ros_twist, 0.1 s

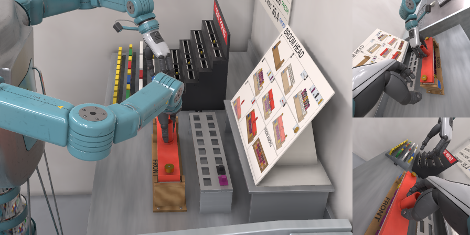R 509 -16 132, 0 -1 -100, 21 98 -1, 34, tips 15 22 124, 24 71 125, 7 72 126. L 487 186 214, 0 0 -100, -62 79 0, 40, tips 15 -19 124, 24 -74 125, 6 -74 125. Base. Camera 461 -1185 899, 5 85 -52, 100 -5 2

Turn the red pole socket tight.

right_twist: {linear: {x: -0.005, y: 0.002, z: -0.001}, angular: {x: 0.01, y: 0.03, z: 1.80}}
right_gripper: {position: 0.035}
right_thumb: {thumb_x: 0.000, thumb_y: 0.000, thumb_z: 0.000}
right_index: {index_x: 0.000, index_y: 0.000, index_z: 0.000}
right_middle: {middle_x: 0.000, middle_y: 0.000, middle_z: 0.000}
left_twist: {linear: {x: 0.000, y: 0.000, z: 0.000}, angular: {x: 0.00, y: 0.00, z: 0.00}}
left_gripper: {position: 0.040}
left_thumb: {thumb_x: 0.000, thumb_y: 0.000, thumb_z: 0.000}
left_index: {index_x: 0.000, index_y: 0.000, index_z: 0.000}
left_middle: {middle_x: 0.000, middle_y: 0.000, middle_z: 0.000}
cmd_vel: {linear: {x: 0.000, y: 0.000}, angular: {z: 0.00}}
